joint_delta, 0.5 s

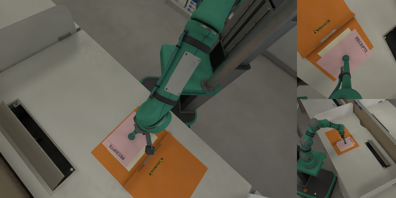R joints -60 17 15 103 -24 44 131, 363 439 62, 18 4 -98, 94 29 19, 0. Torso joints 470. Camera 388 557 782, -15 -39 -91, -99 3 15

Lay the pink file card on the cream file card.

R467550499455481539533500
